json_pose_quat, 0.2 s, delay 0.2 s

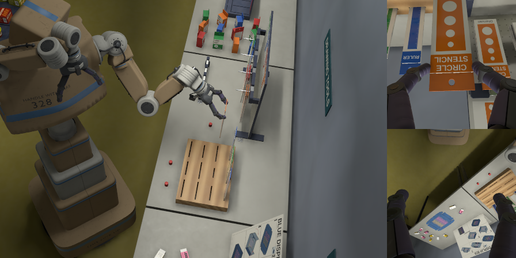R 252 49 537, 9 0 -100, 0 100 0, 126, tips 0 -74 146, 0 74 147. L 404 593 245, 48 52 -71, -74 67 0, 61, tips 0 39 146, 0 -39 147. Base. Camera 1239 -231 1729, -45 36 -82, 54 84 7
{"right": {"position": [0.252, 0.049, 0.537], "rotation": [0.046, 0.000, 0.999, -0.001], "gripper": 0.126, "thumb": [0.000, -0.074, 0.146], "index": [0.000, 0.074, 0.147]}, "left": {"position": [0.404, 0.593, 0.245], "rotation": [0.351, -0.373, 0.845, 0.155], "gripper": 0.061, "thumb": [0.000, 0.039, 0.146], "index": [0.000, -0.039, 0.147]}, "base": [0.000, 0.000, 0.000]}

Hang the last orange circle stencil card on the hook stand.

{"right": {"position": [0.253, 0.049, 0.537]}, "left": {"position": [0.338, 0.656, 0.231], "rotation": [0.351, -0.374, 0.844, 0.158], "gripper": 0.046, "thumb": [0.000, 0.028, 0.144], "index": [0.000, -0.022, 0.144]}}
